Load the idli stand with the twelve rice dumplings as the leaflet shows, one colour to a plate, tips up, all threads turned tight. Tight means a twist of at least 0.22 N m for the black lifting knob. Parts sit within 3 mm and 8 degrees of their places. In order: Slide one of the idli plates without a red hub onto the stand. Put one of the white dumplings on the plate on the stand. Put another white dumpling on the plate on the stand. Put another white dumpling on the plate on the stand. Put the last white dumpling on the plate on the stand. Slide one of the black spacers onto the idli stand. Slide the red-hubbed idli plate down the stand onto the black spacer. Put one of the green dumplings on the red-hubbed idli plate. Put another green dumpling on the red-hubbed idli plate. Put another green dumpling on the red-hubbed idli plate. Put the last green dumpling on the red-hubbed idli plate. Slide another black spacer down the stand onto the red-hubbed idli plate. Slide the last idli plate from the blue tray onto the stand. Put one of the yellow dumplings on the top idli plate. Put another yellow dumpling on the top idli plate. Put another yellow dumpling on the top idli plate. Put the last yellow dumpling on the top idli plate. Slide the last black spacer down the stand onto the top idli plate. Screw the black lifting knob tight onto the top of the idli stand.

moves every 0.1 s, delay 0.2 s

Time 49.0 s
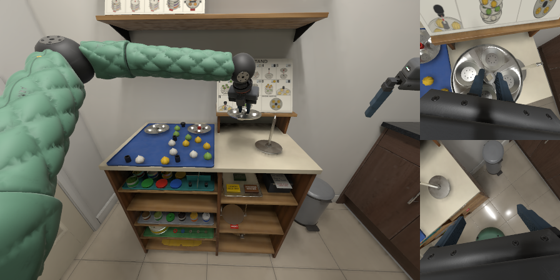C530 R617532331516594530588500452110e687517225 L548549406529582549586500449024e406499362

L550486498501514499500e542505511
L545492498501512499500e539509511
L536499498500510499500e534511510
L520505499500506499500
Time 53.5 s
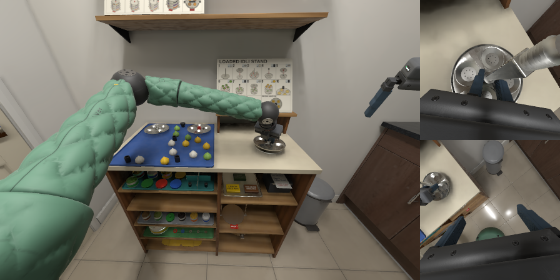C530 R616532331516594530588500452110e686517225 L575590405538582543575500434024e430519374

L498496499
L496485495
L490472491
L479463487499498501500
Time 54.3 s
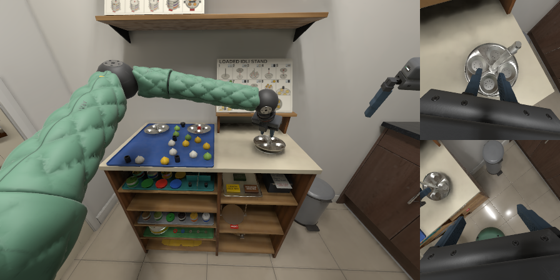C530 R616532331516594530588500452110e686517225 L562574399532585542580500440034e419509369

L442505491490489506513
L442506490490489506500
L441506490490489506500e465506491
L441507489490489505500e464505489
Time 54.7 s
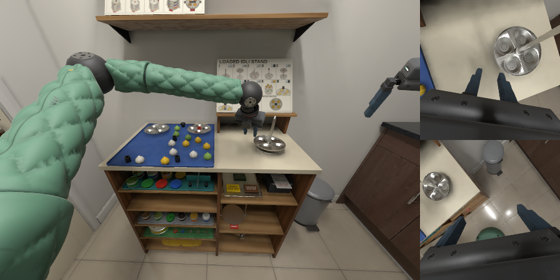C530 R616532332516594530588500452110e686517225 L540576395520592535587499451047e402508365

L442506489489489505500e464507489
L442506490489489505500e463510488
L442507489489489504500e463512486
L441506489489489503500e461514484
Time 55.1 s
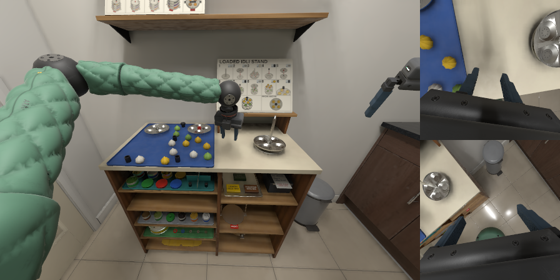C530 R617532332516594530588500452110e687517225 L513579391508597522595500467047e384511359

L443505489489489503500e462513483
L446506490489490503500e465514483
L451508490490491502500e469516484
L467513493493494502500e480514491
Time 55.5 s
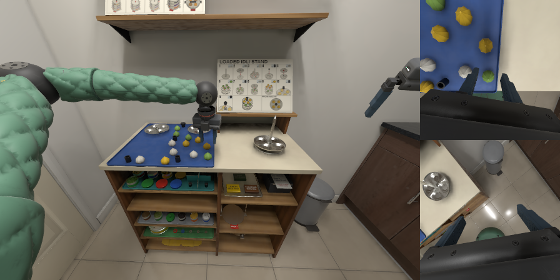C530 R617532332516594530588500452110e687517225 L492581387502600509598500481047e366516350

L484517497496497501500e493511499
L494512499
hold
hold
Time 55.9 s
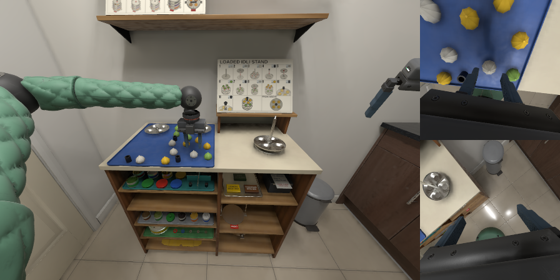C530 R617532332516594530588500452110e687517225 L480587385500600500599500489047e360520347

hold
hold
hold
L500500500
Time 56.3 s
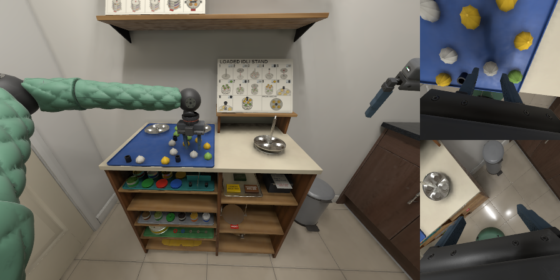C530 R617532332516594530588500452110e687517225 L480587385500600500599500489047e360520347

hold
hold
L500499499
hold
L499501499
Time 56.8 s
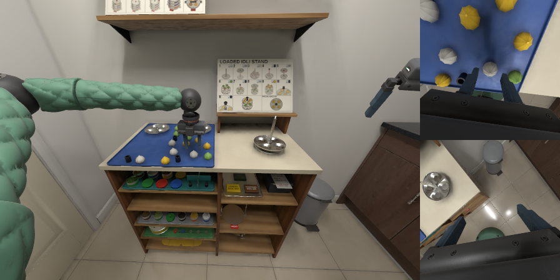C530 R617532332516594530588500452110e687517225 L480588385500600500599500489047e360520347

L499509499500501500500
L499517499500502500500
L500519499500502500500
L500515499501502500500
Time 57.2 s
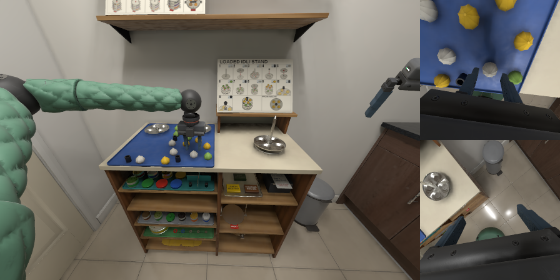C530 R617532332516594530588500452110e687517225 L480591385500600500599500488047e360522348

L499508499
hold
hold
L499499499500500500497
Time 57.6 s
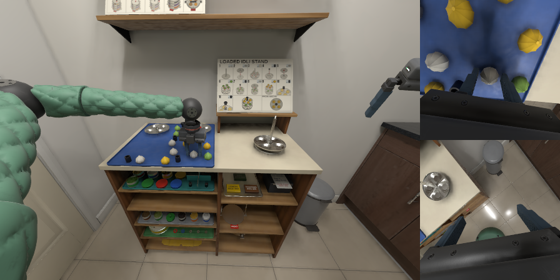C530 R617532332516594530588500452110e687517225 L480596385500600500599500485047e361524349

L499499499500500500496
hold
L499498499500500499497
Le502498501
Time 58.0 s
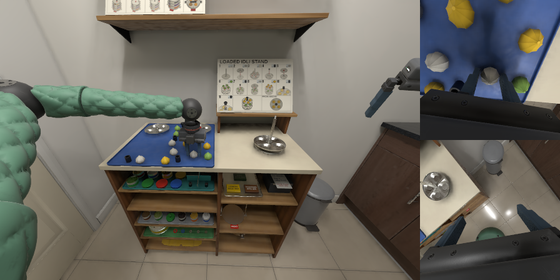C530 R617532332516594530588500452110e687517225 L480596385499600500599501485043e360524349

L499499499500500500497
hold
hold
L500499500500500500497
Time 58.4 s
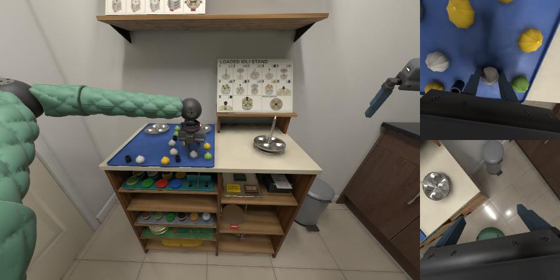C530 R617532332516594530588500452110e687517225 L480596385500600500599500485037e361523348

hold
L499499499
hold
hold
L500485499500500500497
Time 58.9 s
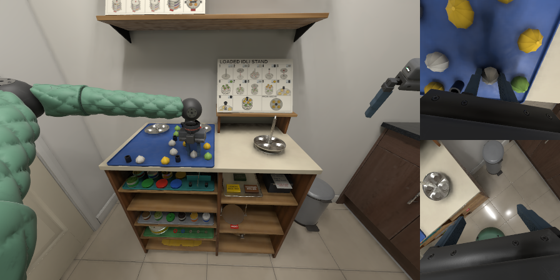C530 R617532332516594530588500452110e687517225 L480596385500600500599500485035e361523348

L503472500500501500496
L518468502500503500500
L535473504500505500500e533483518
L547483505500506500500e546483524
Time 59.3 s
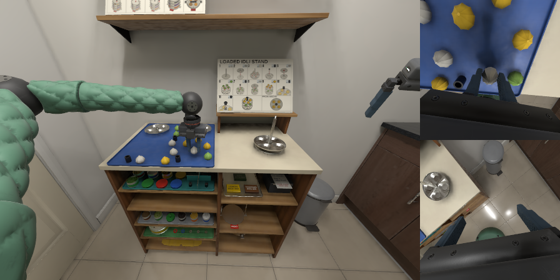C530 R617531332516594530588500452110e687517225 L486586386500600500598500482032e364520349

L551492506500507500500e550491527
L554497506500508500500e553496528
L553497507501508499500e553495524
L551497506501507499500e552497521
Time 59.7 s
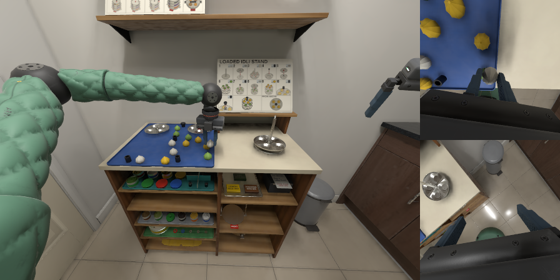C530 R617532332516594530588500452110e687517225 L506583388499600500596501473032e384514360

L551496505500507499500e553500520
L552497506500507500500e554501518
L553497507500508500500e556502516
L552497506500508499500e554505514
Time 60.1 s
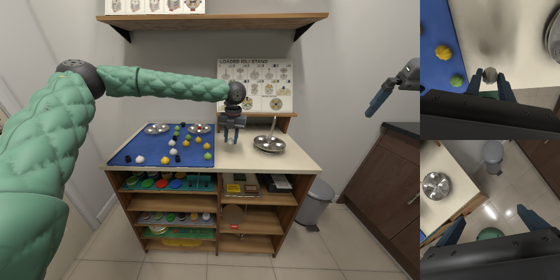C530 R617532331516594530588500452110e687517225 L529582391499600500593500463032e406512367

L552496506501508499500e555505512
L552496506501507499500e555505509
L552498506501507499500e557509508
L544508506501506500500e550514507
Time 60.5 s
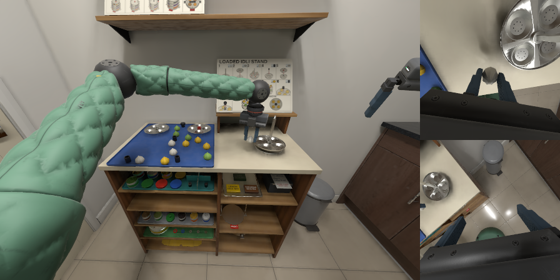C530 R616532331516594530588500452110e686517225 L552581394500600500588500452032e428512371

L533518504500505500500e540517506
L516521502500503499500e523516505
L504518500
L498509500
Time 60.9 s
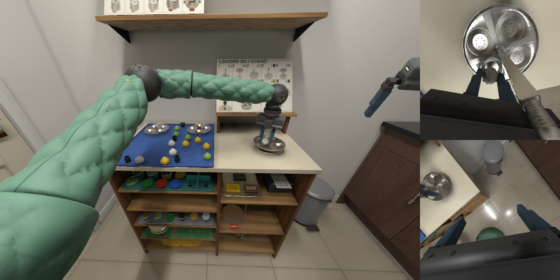C530 R616532331516594530588500452110e686517225 L567588395499600499584500445032e443517373

hold
hold
hold
hold
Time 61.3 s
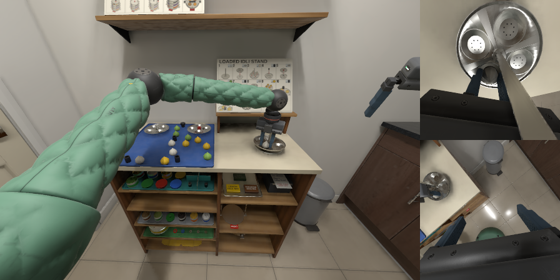C530 R616532331516594530588500452110e686517225 L567591396500600500584500446032e443518374

L499500499500500500514
hold
hold
hold
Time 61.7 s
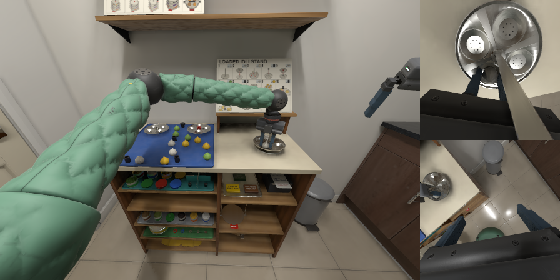C530 R616532331516594530588500452110e686517225 L567591396500600500584500446046e443518374

L499496499
L498486499
L493475499500499500500
L477474497500496500500e484490497
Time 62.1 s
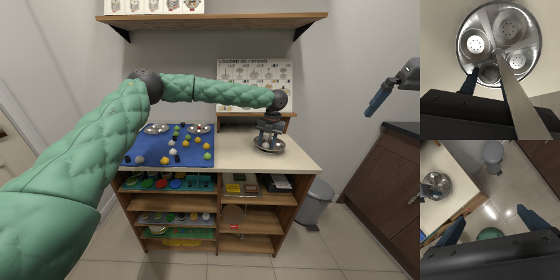C530 R616532331516594530588500452110e686517225 L567589395500600500584500445046e443518374

L460481494500494500500e467490496
L450489492500493500500e458494496
L449497492500492500500e458500496
L448499493500491500500e455501494
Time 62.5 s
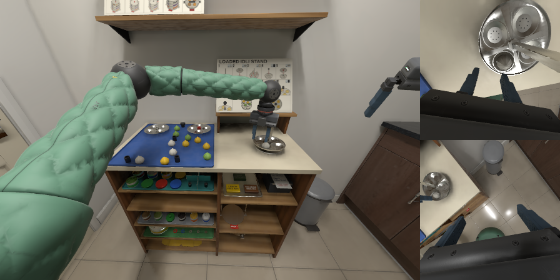C530 R616532331516594530588500452110e686517225 L553581394500600500588500452046e428512372

L448500492500492500500e455502492
L447499492500492500500e454502490
L447499492499492500500e456504489
L446499492499492501500e455505488
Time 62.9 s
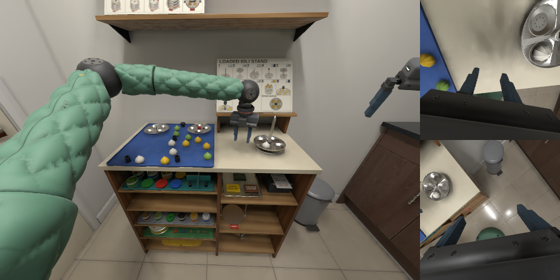C530 R616531331516594530588500452110e686517225 L531581391500600501593500464046e406511367

L447499492500492501500e457505486
L449500492500492500500e457506484
L448500492499491500500e456509482
L449499492500491500500e458508480
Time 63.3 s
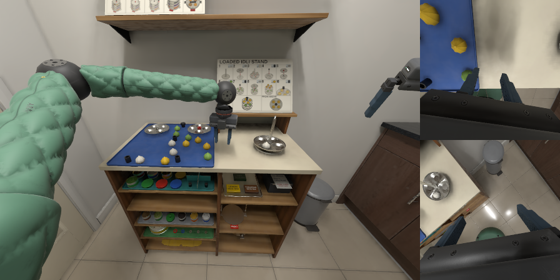C530 R617532331516594530588500452110e687517225 L505582387501600500597500477046e385513360

L447499492500492501500e457509478
L448499492500492501500e459511477
L447499492499492500500e458513474
L447499492499492500500e459514472
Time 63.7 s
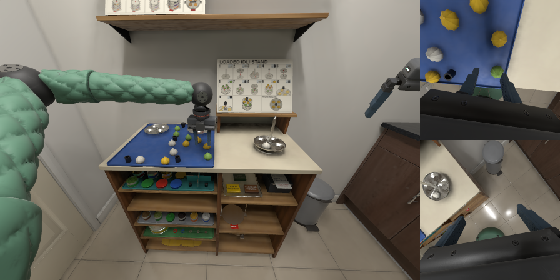C530 R617532332516594530588500452110e687517225 L486582384500600501599500489046e364516349

L447500493500492500500e461516471
L447500492500492501500e462517470
L449499492500492501500e464517469
L448499492500491500500e466520467
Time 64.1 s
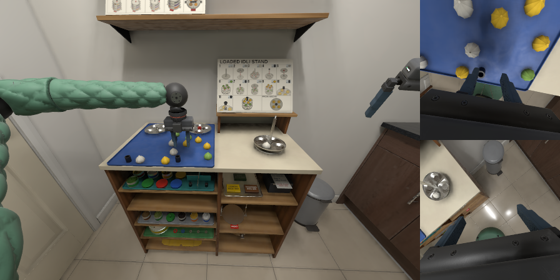C530 R617532332516594530588500452110e687517225 L460582381500600500600500502046e345523335

L448500492500491500500e468522466
L447500492500492500500e469523464
L448500492500492501500
L452500493500492501500
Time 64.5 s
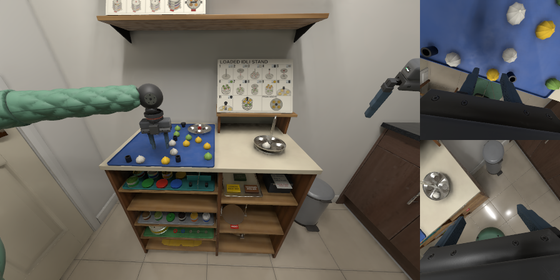C530 R617532332516594530588500452110e687517225 L440583378501600500599499514046e329533317

L457503494500493500500
L473509496500496500500
L489514497
L498509498
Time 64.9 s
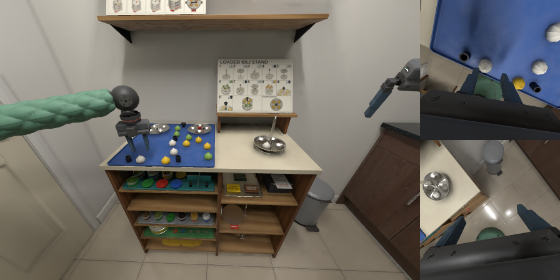C530 R617531332516594530588500452110e688517225 L423585377501600501597499523046e320543304

L500502499500500501500
hold
hold
hold
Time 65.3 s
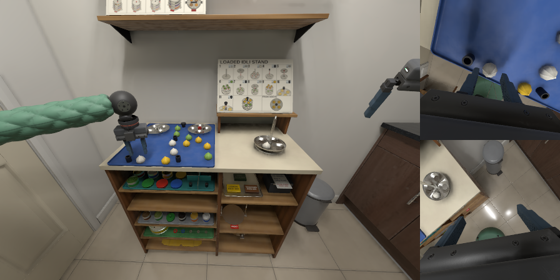C530 R617532332516594530588500452110e687517225 L422588376500600500597500524046e319544303

hold
L501498499
L502498499
hold
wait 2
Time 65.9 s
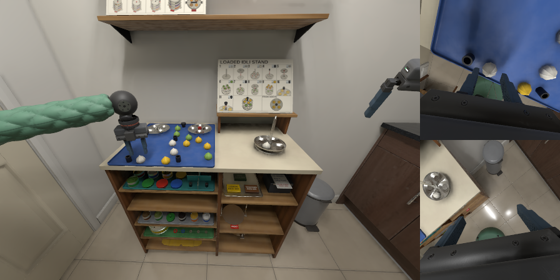C530 R617532332516594530588500452110e688517225 L422588376500600500597500524046e320544304

L500504499500502500500
L500511498500505500500
L500515498500506500500
L500515498500506500500
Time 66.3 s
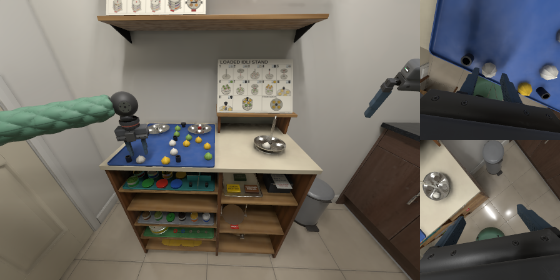C530 R617532332516594530588500452110e687517225 L422590376500600500598500520046e319545304

L501511498500506500500
L501508498500504500500
L500503499500502500500e502496503
L500500499
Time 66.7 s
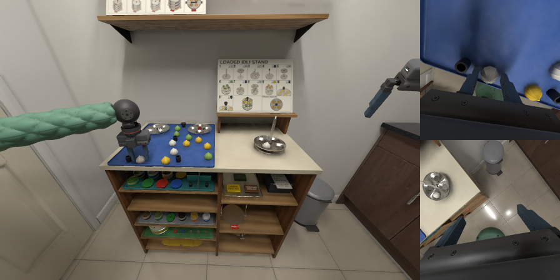C530 R617532332516594530588500452110e688517225 L423596376500600500599500512046e319546303

hold
L500499499500500500497
L500498499500500500496
hold
L500498499500500500497
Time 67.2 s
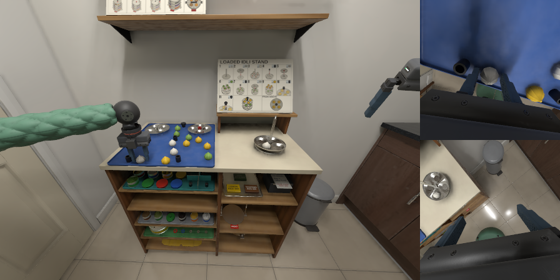C530 R617531332516594530588500452110e688517225 L422596376500600500599500511046e319546303

L500499499
L500499499500500500497
hold
hold
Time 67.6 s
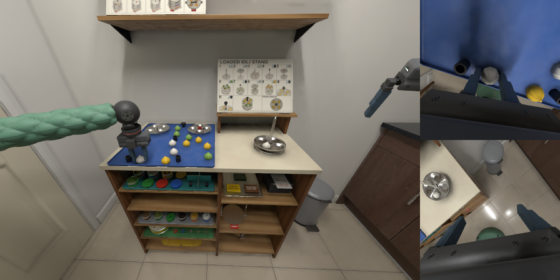C530 R617531332516594530588500452110e688517225 L422596376500600500599500511037e319546303

hold
L501499499501500500497
L501499499501500500496
L500499499
hold
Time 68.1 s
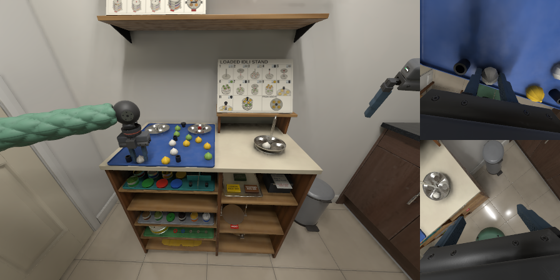C530 R617531332516594530588500452110e688517225 L423596376500600500599500511034e319546303

L500496499
L501485499
L505472500500499500500
L519467501500497500500
